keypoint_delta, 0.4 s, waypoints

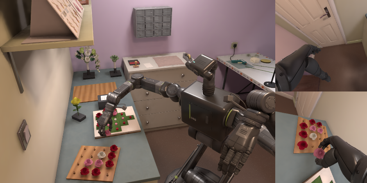R -216 864 1059, 0 100 0, -58 0 -81, 40, tips 15 19 124, 24 73 125, 6 74 125, -10 43 56, -22 42 50. L 302 554 522, 0 100 0, 74 0 67, 96, tips 15 12 123, 21 -106 124, 4 -106 125, -13 -107 122, -28 -104 102. Base. Camera 973, -1 48 88, 100 3 0

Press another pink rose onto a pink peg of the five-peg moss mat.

R483505656487500489512500508t501517497i499491499m500491498r500499500l501500501 L500500500 B500500500
